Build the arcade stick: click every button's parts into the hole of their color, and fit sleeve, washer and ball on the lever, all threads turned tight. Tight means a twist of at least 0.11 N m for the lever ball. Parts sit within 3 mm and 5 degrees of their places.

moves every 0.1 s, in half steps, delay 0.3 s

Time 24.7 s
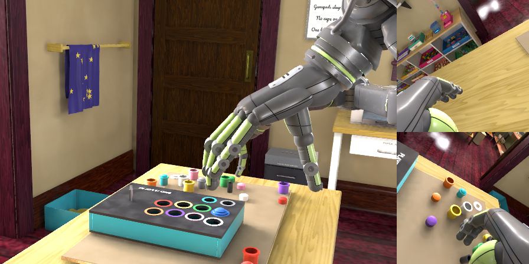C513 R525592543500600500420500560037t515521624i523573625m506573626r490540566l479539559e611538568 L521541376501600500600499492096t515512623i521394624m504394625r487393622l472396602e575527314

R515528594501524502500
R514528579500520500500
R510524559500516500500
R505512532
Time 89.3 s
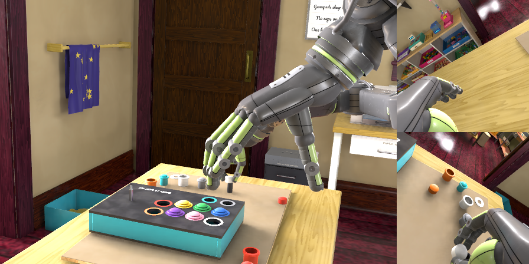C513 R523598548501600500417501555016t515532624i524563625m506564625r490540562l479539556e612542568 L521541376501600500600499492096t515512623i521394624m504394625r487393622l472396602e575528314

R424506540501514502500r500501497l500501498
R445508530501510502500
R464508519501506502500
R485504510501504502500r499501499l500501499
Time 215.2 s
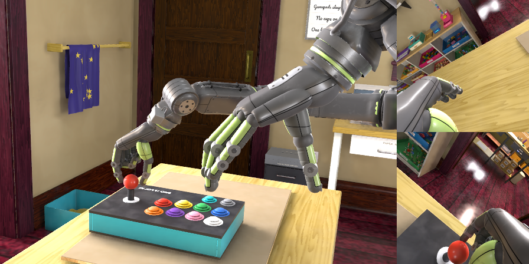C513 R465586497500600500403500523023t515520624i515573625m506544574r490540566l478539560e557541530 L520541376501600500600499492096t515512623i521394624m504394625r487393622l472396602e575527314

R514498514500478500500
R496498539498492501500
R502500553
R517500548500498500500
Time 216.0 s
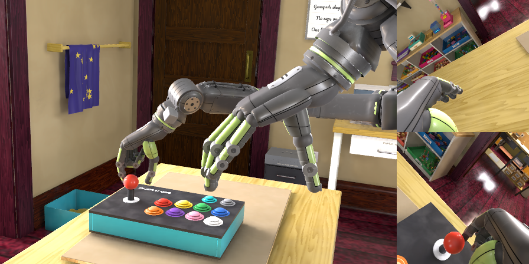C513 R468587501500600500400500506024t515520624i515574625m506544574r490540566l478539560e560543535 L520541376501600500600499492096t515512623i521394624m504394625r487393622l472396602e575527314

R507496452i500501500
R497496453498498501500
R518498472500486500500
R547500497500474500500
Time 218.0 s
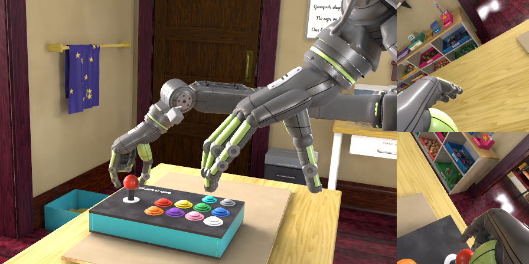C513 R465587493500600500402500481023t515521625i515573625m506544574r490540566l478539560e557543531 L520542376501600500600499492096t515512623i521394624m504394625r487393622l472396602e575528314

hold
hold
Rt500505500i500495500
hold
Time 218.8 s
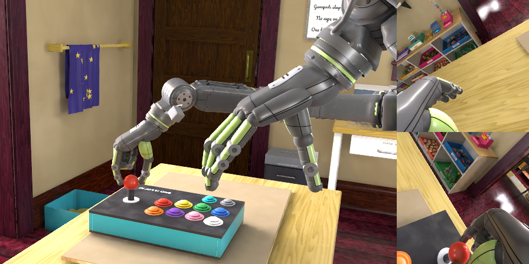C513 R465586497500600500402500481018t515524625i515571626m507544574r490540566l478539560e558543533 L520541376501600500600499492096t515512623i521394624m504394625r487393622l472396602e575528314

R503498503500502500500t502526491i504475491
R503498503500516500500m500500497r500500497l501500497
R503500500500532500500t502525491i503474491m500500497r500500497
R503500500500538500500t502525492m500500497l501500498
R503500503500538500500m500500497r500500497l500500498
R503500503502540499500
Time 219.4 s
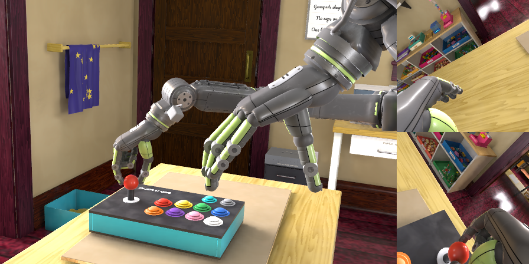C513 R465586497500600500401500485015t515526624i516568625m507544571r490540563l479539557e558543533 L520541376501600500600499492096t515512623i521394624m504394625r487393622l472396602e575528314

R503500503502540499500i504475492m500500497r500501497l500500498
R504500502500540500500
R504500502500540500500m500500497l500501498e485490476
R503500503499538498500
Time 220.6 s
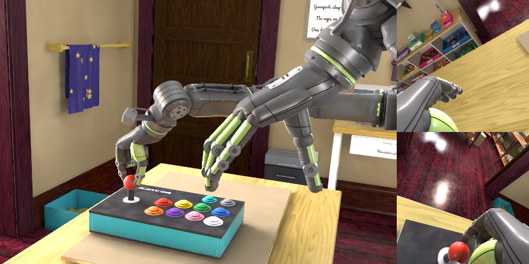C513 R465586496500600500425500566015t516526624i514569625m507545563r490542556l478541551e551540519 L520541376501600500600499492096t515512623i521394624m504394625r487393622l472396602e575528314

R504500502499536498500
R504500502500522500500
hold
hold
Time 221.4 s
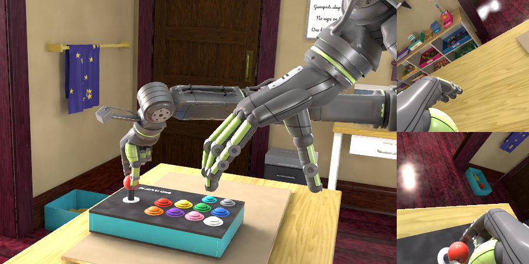C513 R465586497499600500456500590015t516526624i515568625m507545563r490543556l478542551e547539506 L520541376501600500600499492096t515512623i521394624m504394625r487393622l472396602e575528314

R504500502499494498500t500522493i504478493
R504500502499484498500t500509498i502491498
R504500502499456498500t500499500i500501500
R504500502498428501500t500497500i499503500
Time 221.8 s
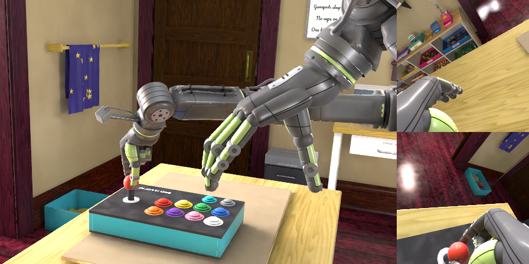C513 R465586497500600501457499590015t516526624i515568625m507545563r490543556l478542551e547539505 L520541376501600500600499492096t515512623i521394624m504394625r487393622l472396602e575528314

R504500502498414501500t500496500i499504500
R504500502498412501500t499496500e528506575
R502498499498412501500
R502494499498410501500m500499505r500498504l500499504
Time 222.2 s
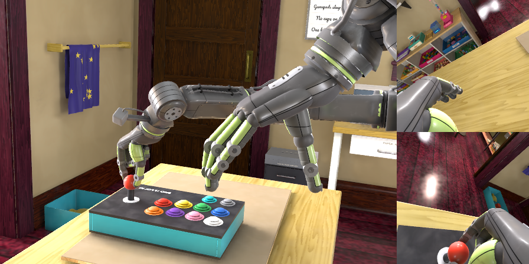C513 R465586497500600500427500569020t517523624i515571625m507545563r490543556l478542551e550541516 L520541376501600500600499492096t515512623i521394624m504394625r487393622l472396602e575528314

R502494499498410501500i501500500m500499506l500499503
R500494500498418501500m500500506r500498506l501498505
R501496502498450504500t499500500m500500506l500500503
R501496502498480504500m500500505r500500504l500501503
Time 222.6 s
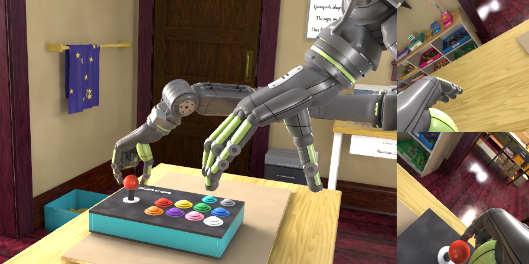C513 R465587497501600501401501511024t516520624i514573625m507544565r490542558l478541553e556542530 L520541376501600500600499492096t515512623i521394624m504394625r487393622l472396602e575528314

Rr500500502l500500502
Rm499500502r500500502
Rt500505500i500495500r500500502l501499502
Rm500500501l501499502
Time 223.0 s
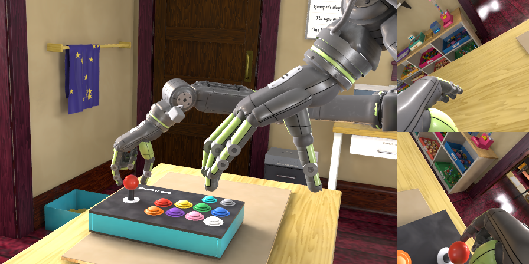C513 R465587497500600500402500480024t515520624i515573626m507544573r490541564l478541557e559544533 L520541376501600500600499492096t515512623i521394624m504394625r487393622l472396602e575528314

Rt500505500i500494500r500500501
Rt500504500i500499500
Rt501508498i501490498m500500499r500500499l500500499
Rt501518495i502481494m500500497r500500497l500500497
R503498500500504500500t502525492i504473491l501500497
R503498500500516500500m500500497r500500497l501501497
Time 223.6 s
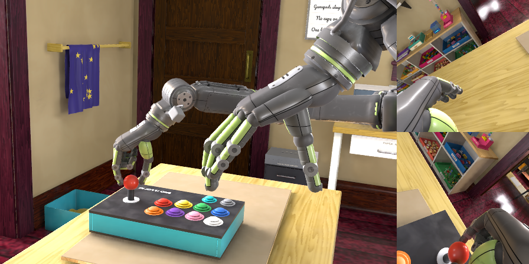C513 R465586497500600500402500480018t515524625i515570626m506544574r490540566l479539560e559544533 L520541376501600500600499492096t515512623i521394624m504394625r487393622l472396602e575528314

R503498500502530499500t502525492i504474491m500500497r500500497e495486494
R503498500502538499500m500500497l500500498
R503498500500540500500t504525492m500500497r500500497l500500498
R503500500500540500500
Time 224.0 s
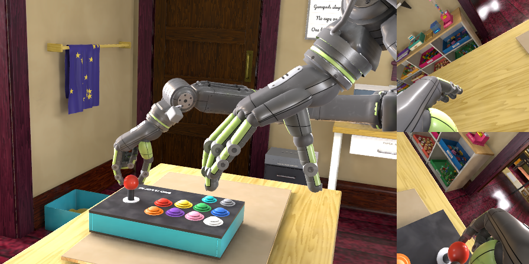C513 R465586497500600500401500488015t514526624i516568625m507544570r490540562l479540556e559544533 L520541376501600500600499492096t515512623i521394624m504394625r487393622l472396602e575528314

R503500500500540500500m500500497r500501497l500501498
R503500500499540498500
R501500502499538498500m500500497r500501498l500501498
R501500502500538500500
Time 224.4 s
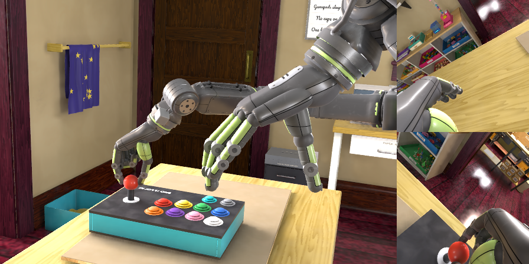C513 R465586497500600500402500517015t514526624i516569625m507544567r490540559l479540553e557542531 L520541376501600500600499492096t515512623i521394624m504394625r487393622l472396602e575528314

R504498502500540500500
R504500502500540500500t505525492m500501499r499501499l500501499
R503500500502538499500
R503498500502538499500
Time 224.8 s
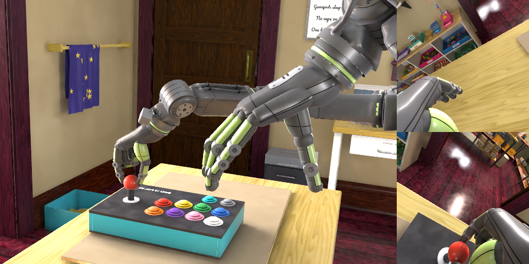C513 R465586497500600500411500545015t514526624i516569625m507544564r490541557l478541551e554542526 L521541376501600500600499492096t515512623i521394624m504394625r487393622l472396602e575528314

R503500500500538500500
R503500500500540500500
R503500500500540500500
R501500502500538500500
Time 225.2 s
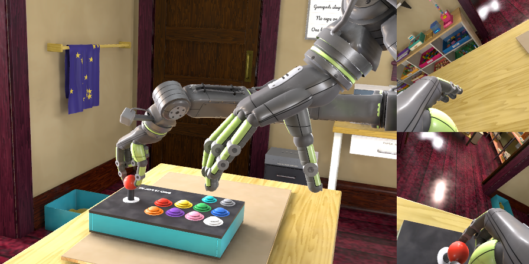C513 R465586497500600500427500569016t516526624i516568625m507545563r490542556l478542551e551541519 L520541376501600500600499492096t515512623i521394624m504394625r487393622l472396602e575528314

R501500502500536500500
R503500500500522500500
R503500500500508500500
hold
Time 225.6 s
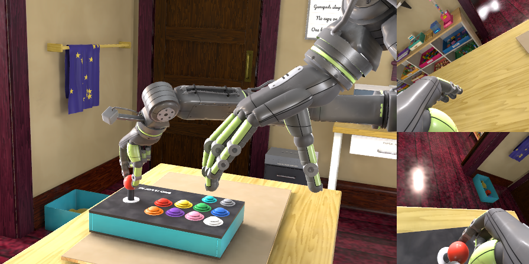C513 R465586497500600500450500587016t516526624i516568625m507545563r490542556l478542551e548540510 L520541376501600500600499492096t515512623i521394624m504394625r487393622l472396602e575528314

hold
R501500502500494500500t503519494i502480494r500501500
R501500502500486500500t501507499i501493499e503494516
R501500502500458500500t500499500i500501500r500499500
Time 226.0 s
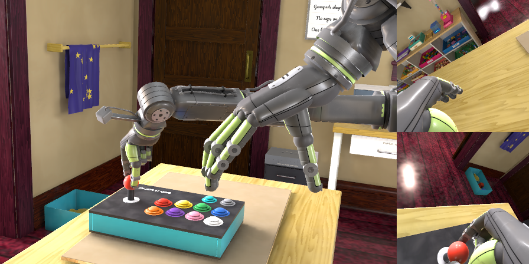C513 R465586497500600500456500590016t516526624i516568625m507545563r490542556l478542551e547540506 L520541376501600500600499492096t515512623i521394624m504394625r487393622l472396602e575528314

R501500502500430500500t500497500i501503500r500499500
R503500503498416501500t500496500i500504500
R504498502498412501500
R504496502498412501500i500501500e532504567
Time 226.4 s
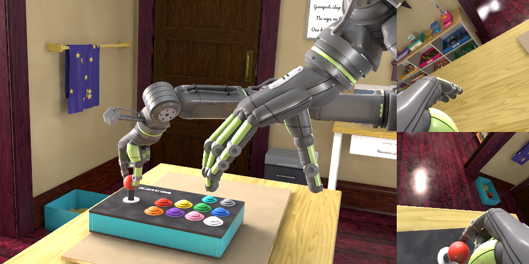C513 R465586497500600500438500579018t515524624i516570626m507545563r490542556l478542551e548539511 L520541376501600500600499492096t515512623i521394624m504394625r487393622l472396602e575528314

R503496500498414501500t500498500m500499504r500499502l500499501
R501494502498414501500t500499500i499500500m500500506r500499506l501498505
R501496502498420501500m500500506r500499506l500499504
R500496503500448503500m500500506l501499505
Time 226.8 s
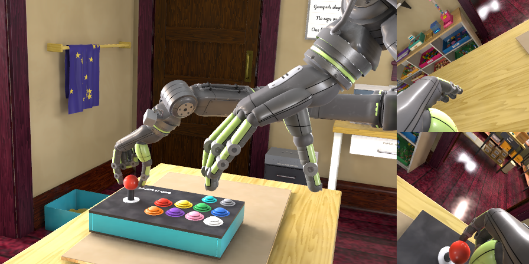C513 R465587497501600500404501527023t515521624i516573626m507545563r490542556l478542551e555542527 L520541376501600500600499492096t515512623i521394624m504394625r487393622l472396602e575528314

R501496502m500499505r500500502l501499504
Rr500500502
Rr500500502l500500502
Rm500500501r500500502
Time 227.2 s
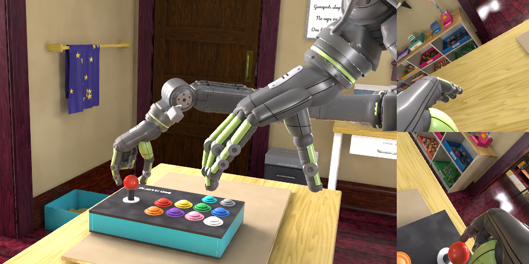C513 R465586497500600500402500480023t515520624i515574626m507544571r490540562l478540556e558544532 L520541376501600500600499492096t515512623i521394624m504394625r487393622l472396602e575528314

Rr500500502l500500501
R503500503
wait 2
R503498500
hold
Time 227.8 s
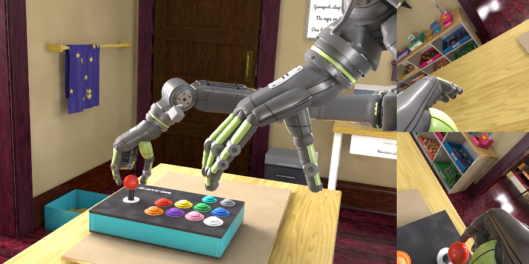C513 R465586497500600500402500481023t515520624i515574626m507543574r490540566l478539559e558544533 L520541376501600500600499492096t515512623i521394624m504394625r487393622l472396602e575528314

hold
Rt500505500i500494500
hold
Rt500505500i500493500
Rt499501500i500499499
Rt500509498i501489497m500500499r500500499l501500499
Rt501518495i503479494m500500497r500500497l501500497
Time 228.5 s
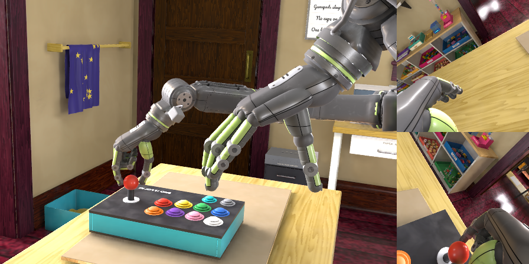C513 R465587497500600500402500481018t516524624i515570626m507543574r490540566l478539559e558544533 L520541376501600500600499492096t515512623i521394624m504394625r487393622l472396602e575528314

Rt502525492i504473491
Rm500500497r500500497l501500497
R504498502500508500500i504473491m500500497r500500497
R504498502500524500500t502524492m500500497l500500498
R504498502500536500500m500500497r500500497l500500498
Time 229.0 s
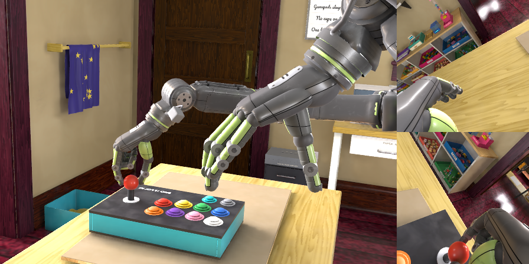C513 R465587497500600500402500481015t515526624i515568625m507543571r490540563l479539557e558544533 L520541376501600500600499492096t515512623i521394624m504394625r487393622l472396602e575528314

R501498502500540500500
R501498502500540500500m500500497r500501497l500501498
R504498502500538500500e491490486
R504498502500538500500m500500497r500501498l500501498
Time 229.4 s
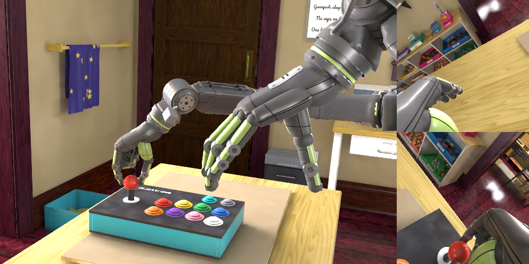C513 R465587497500600500400500499015t515526624i514569626m507544567r490540560l479539554e558543532 L520541376501600500600499492096t515512623i521394624m504394625r487393622l472396602e575528314

R503498503500540500500
R503498503500540500500
R504498502500540500500m500501499r500501499l500501499
R504500502500540500500
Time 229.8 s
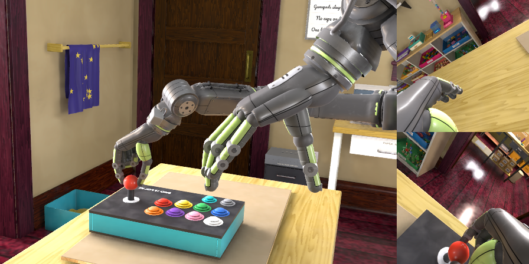C513 R465587497500600500404500528015t516526624i514568626m507544564r490541557l479541552e556542530 L520541376501600500600499492096t515512623i521394624m504394625r487393622l472396602e575528314

R503500503502538499500
R503498503502538499500t501524492m500501500r499501499
R504498502500538500500
R504500502500540500500
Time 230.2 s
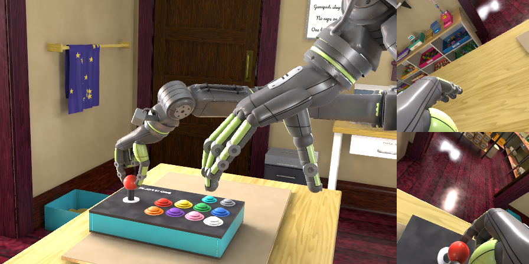C513 R465587497500600500416500555015t516526624i514568626m507544563r490542556l478542551e553541524 L520541376501600500600499492096t515512623i521394624m504394625r487393622l472396602e575528314

R503500503500540500500
R504498502500538500500
R504498502500538500500
R503500500500530500500
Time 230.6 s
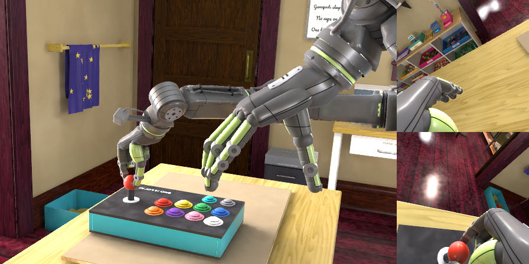C513 R465587497500600500435500576016t516526624i515568626m507545563r490543556l478542551e550541516 L520541376501600500600499492096t515512623i521394624m504394625r487393622l472396602e575528314

hold
R504498502500504500500
hold
hold
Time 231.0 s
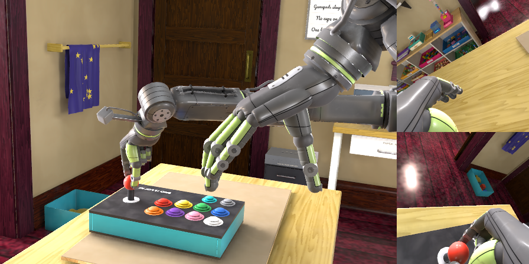C513 R465587497500600500456500590016t516526624i515568626m507545563r490543556l478542551e548540507 L520541376501600500600499492096t515512623i521394624m504394625r487393622l472396602e575528314

R504498502500494500500t500513497i502486497
R504498502500486500500t501500500i500499500e504496517
R503500503500458500500t500498500i500502500
R503500503500430500500t499496500i500504500
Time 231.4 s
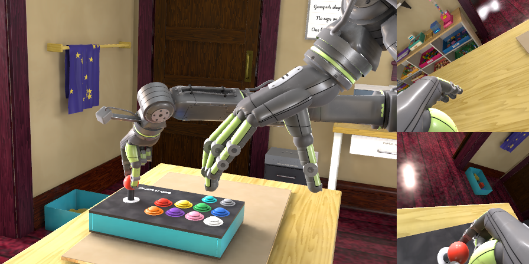C513 R465587497500600500456500590016t516525624i515568626m507545563r490543556l478542551e547540506 L520541376501600500600499492096t515512623i521394624m504394625r487393622l472396602e575528314

R503498503498416501500t499495500i501505500m500499503r500499502l500499501
R503498500498412501500t499496500i501503500m500499506r500498506l501498505e532506577
R503498500498412501500t499499500m500500506r500499505l500499504
R502496499498412501500m499500506l501498503
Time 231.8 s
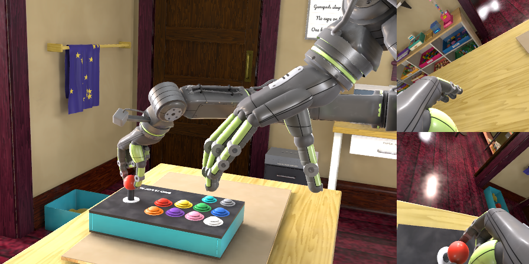C513 R465587497501600500427500568021t516522624i514572626m507545563r490542556l478542551e550540516 L521541376501600500600499492096t515512623i521394624m504394625r487393622l472396602e575528314

R502494499498412501500m499499505r500500502l501499504
R500494500500420503500m500499504r500500502l501499504
R500496503498450504500m500500502r500500502l500501503e506502511
Rm500500501r500500502l500500502
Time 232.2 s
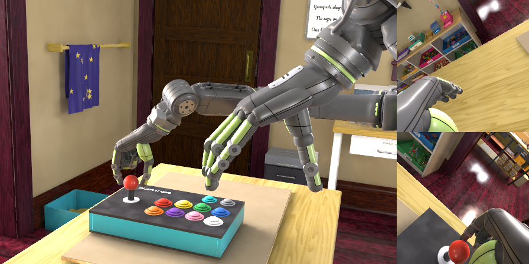C513 R465587497501600500401501511024t515520624i515574626m506544571r490541561l478539555e557542530 L520541376501600500600499492096t515512623i521394624m504394625r487393622l472396602e575528314

R504496502500496500500r500500502
Rr500500502
hold
Rt500505500i500494499r500499501
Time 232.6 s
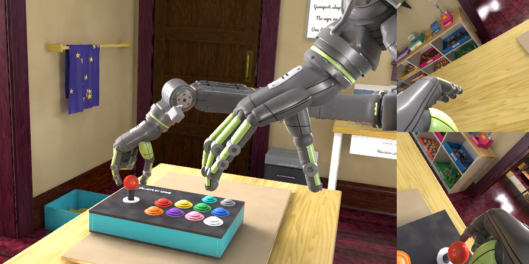C513 R465587497500600500402500481024t515520624i515574626m506543574r490541564l478539559e559543533 L520541376501600500600499492096t515512623i521394624m504394625r487393622l472396602e575528314

hold
Rt500504500i500494500
Rt500504500i500501500
R503498500t500503499i500496499
Rt501513497i502486497m500500498r500501498l500501498
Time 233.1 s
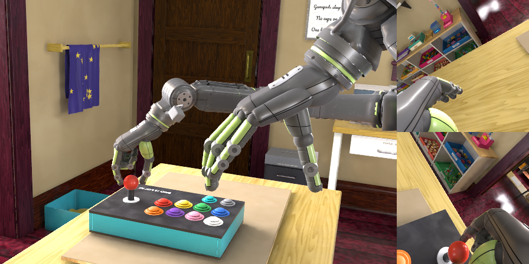C513 R465587497500600500402500480019t515524624i515571625m506543574r490540566l479539560e559543533 L520541376501600500600499492096t515512623i521394624m504394625r487393622l472396602e575528314

Rt502521493i503477493m500500497r500500497l501500497
Rt502523493i503475492m500500497r500500497l501501497
R503498500500504500500t502524492i503475491m500500497r500500497l501501497
R503498500500516500500i503475492m500500497r500500497
R503500500500530500500m500500497r500500497l500500498
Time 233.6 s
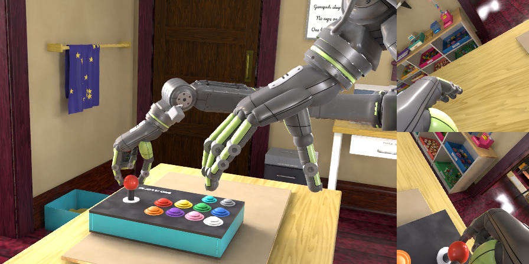C513 R465587497500600500402500480015t515526624i516569625m506543571r490540564l479539558e559543533 L520541376501600500600499492096t515512623i521394624m504394625r487393622l472396602e575528314

R504500502500538500500m500500497r500501497l500500498
R503500503500540500500
R501500502500540500500m500500497r500501497l500501498
R501500502502540499500
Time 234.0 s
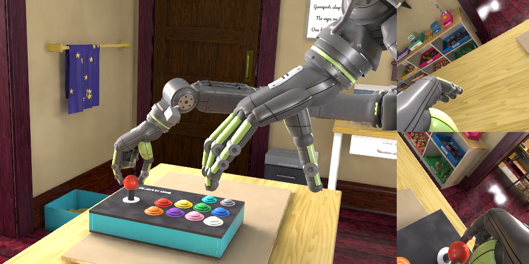C513 R465586497500600500400500495014t515527624i514569625m506543568r490540560l479540554e558543533 L520541376501600500600499492096t515512623i521394624m504394625r487393622l472396602e575528314

R503500503500540497500
R503500503499540498500m500501498r500501499l500501499
R503500503500538500500
R503500503500538500500
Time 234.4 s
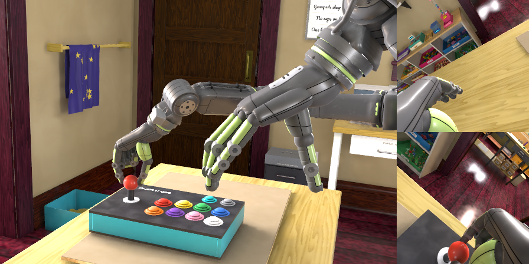C513 R465586497500600500403500525014t515527624i514569625m506543564r490541557l478541552e557542530 L521541376501600500600499492096t515512623i521394624m504394625r487393622l472396602e575528314

R503500503500540500500
R503500503502540499500
R503500503502538499500e485490463
R503500503500538500500
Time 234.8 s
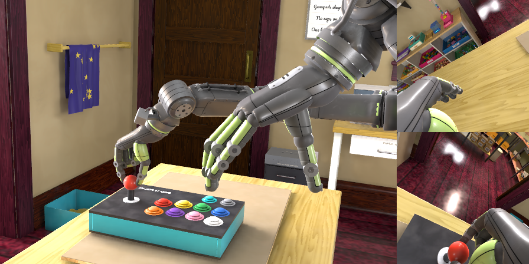C513 R465586497500600499414500551015t515526624i515569625m506544563r490542556l478542551e554541525 L520541376501600500600499492096t515512623i521394624m504394625r487393622l472396602e575528314

R503500503500538500500
R503500503500540500500
R503500503499540498500
R504500502499536498500
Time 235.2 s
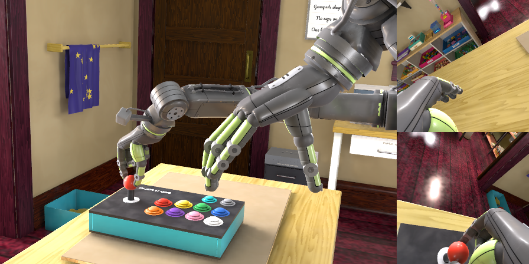C513 R465586497500600500432500574015t516526624i515568625m506544563r490542556l478542551e551540518 L520541376501600500600499492096t515512623i521394624m504394625r487393622l472396602e575528314

R504500502500522500500
hold
hold
R503500503500496500500t500519495i503482495r500501499
